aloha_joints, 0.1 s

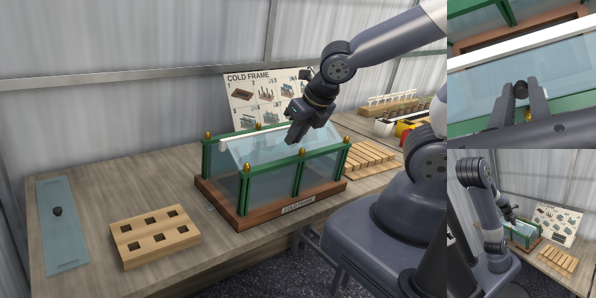R joints -33 -1 125 -18 40 45, 330 125 185, 37 0 -93, 1 -100 0, 19. Torso joints 535. Base. Camera -162 657 504, 74 -49 -46, -52 -85 6
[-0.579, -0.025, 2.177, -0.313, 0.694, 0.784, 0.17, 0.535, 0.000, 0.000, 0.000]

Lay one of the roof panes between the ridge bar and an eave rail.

[-0.548, 0.009, 2.142, -0.242, 0.737, 0.700, 0.00, 0.535, 0.000, 0.000, 0.000]
